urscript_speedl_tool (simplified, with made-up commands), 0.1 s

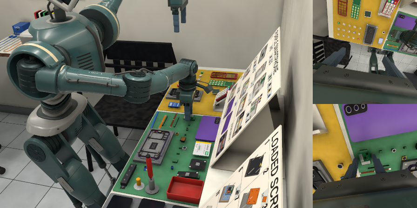R 82 739 1141, 0 100 0, -25 0 -97, 41. L 70 439 1369, 0 100 0, -29 0 -96, 110. Base. Camera 759, -3 51 86, 100 7 0

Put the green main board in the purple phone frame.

right: speedl(in_tool([0.000, 0.000, 0.000, 0.00, 0.00, 0.00]), a=5)
right: rq_move(159)
left: speedl(in_tool([0.000, 0.000, 0.000, 0.00, 0.00, 0.00]), a=5)
left: rq_move(0)
set_base([0.000, 0.000, 0.00])
